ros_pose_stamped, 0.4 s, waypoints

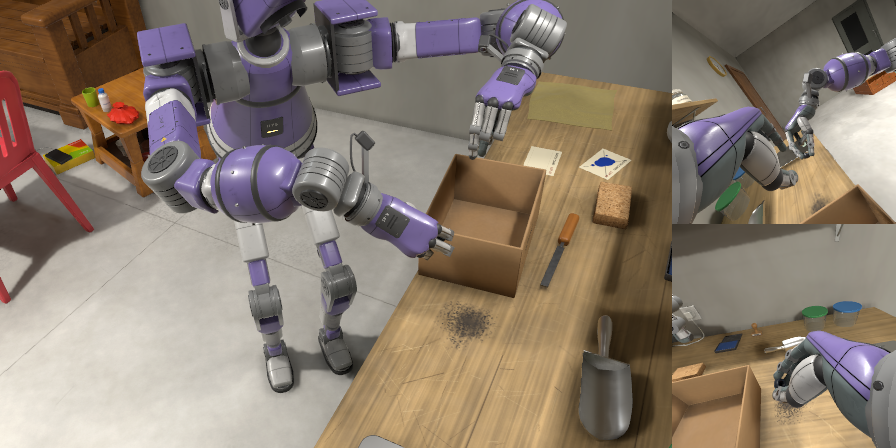R 622 149 188, -30 59 -75, 91 42 -3, 10, tips 15 32 125, 25 57 126, 7 57 125, -10 42 56. L 546 250 279, 28 -37 -89, -61 64 -46, 20, tips 15 -22 124, 15 -71 125, 6 -43 74, -10 -40 66. Camera 1288 -175 854, -74 18 -65, 29 95 -7
right_pose: {position: {x: 0.6221, y: 0.1490, z: 0.1881}, orientation: {x: -0.507, y: -0.786, z: -0.177, w: 0.307}}
right_gripper: {position: 0.0097}
right_thumb: {thumb_x: 0.0148, thumb_y: 0.0322, thumb_z: 0.1250}
right_index: {index_x: 0.0250, index_y: 0.0567, index_z: 0.1256}
right_middle: {middle_x: 0.0068, middle_y: 0.0570, middle_z: 0.1252}
right_ring: {ring_x: -0.0100, ring_y: 0.0420, ring_z: 0.0557}
left_pose: {position: {x: 0.5461, y: 0.2496, z: 0.2792}, orientation: {x: -0.355, y: 0.904, z: -0.231, w: 0.062}}
left_gripper: {position: 0.0199}
left_thumb: {thumb_x: 0.0152, thumb_y: -0.0224, thumb_z: 0.1243}
left_index: {index_x: 0.0151, index_y: -0.0710, index_z: 0.1253}
left_middle: {middle_x: 0.0063, middle_y: -0.0435, middle_z: 0.0742}
left_ring: {ring_x: -0.0099, ring_y: -0.0403, ring_z: 0.0656}

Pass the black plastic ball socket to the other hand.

right_pose: {position: {x: 0.5863, y: 0.1909, z: 0.2059}, orientation: {x: -0.451, y: -0.770, z: -0.224, w: 0.392}}
right_gripper: {position: 0.0000}
right_thumb: {thumb_x: 0.0166, thumb_y: 0.0446, thumb_z: 0.1215}
right_index: {index_x: 0.0230, index_y: 0.0500, index_z: 0.1234}
right_middle: {middle_x: 0.0063, middle_y: 0.0528, middle_z: 0.1230}
right_ring: {ring_x: -0.0100, ring_y: 0.0417, ring_z: 0.0564}
left_pose: {position: {x: 0.5661, y: 0.2330, z: 0.2512}, orientation: {x: -0.254, y: 0.921, z: -0.284, w: 0.079}}
left_gripper: {position: 0.0203}
left_thumb: {thumb_x: 0.0154, thumb_y: -0.0221, thumb_z: 0.1246}
left_index: {index_x: 0.0150, index_y: -0.0712, index_z: 0.1253}
left_middle: {middle_x: 0.0063, middle_y: -0.0435, middle_z: 0.0747}
left_ring: {ring_x: -0.0099, ring_y: -0.0396, ring_z: 0.0662}
